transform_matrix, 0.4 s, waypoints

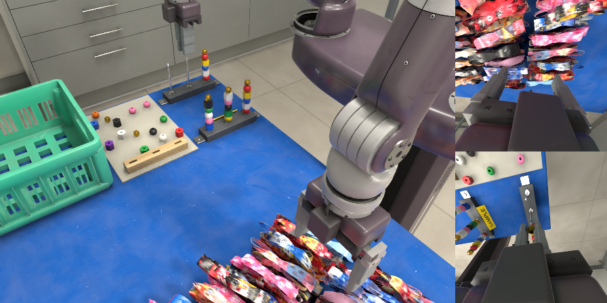R 264 -439 138, 0 0 -100, 0 -100 0, 16. L 373 179 107, 0 0 -100, 0 -100 0, 94. Base. Camera 650 329 566, -41 -61 -68, -83 56 0
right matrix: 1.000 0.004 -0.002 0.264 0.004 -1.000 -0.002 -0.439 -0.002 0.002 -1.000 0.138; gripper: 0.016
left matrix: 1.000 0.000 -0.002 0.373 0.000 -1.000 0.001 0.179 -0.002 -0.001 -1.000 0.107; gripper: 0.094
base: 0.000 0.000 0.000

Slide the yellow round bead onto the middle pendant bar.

right matrix: 1.000 0.004 -0.001 0.266 0.004 -1.000 -0.002 -0.439 -0.002 0.002 -1.000 0.093; gripper: 0.000
left matrix: 1.000 0.000 -0.001 0.373 0.000 -1.000 0.001 0.178 -0.001 -0.001 -1.000 0.107
